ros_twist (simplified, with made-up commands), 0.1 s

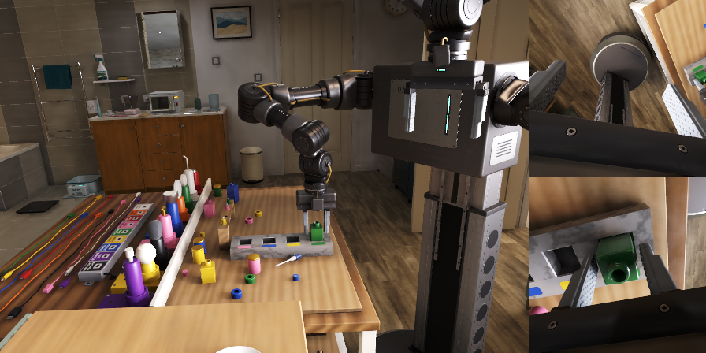R 366 -165 75, 0 0 -100, -85 53 0, 48. L 380 220 432, 0 0 -100, 23 -97 0, 110. Base. Camera 1038 647 580, -50 -81 -30, -84 54 -5

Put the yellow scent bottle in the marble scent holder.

right_twist: {linear: {x: 0.001, y: -0.001, z: 0.101}, angular: {x: 0.00, y: 0.00, z: 0.00}}
right_gripper: {position: 0.048}
left_twist: {linear: {x: 0.000, y: 0.000, z: 0.000}, angular: {x: 0.00, y: 0.00, z: 0.00}}
left_gripper: {position: 0.110}
cmd_vel: {linear: {x: 0.000, y: 0.000}, angular: {z: 0.00}}
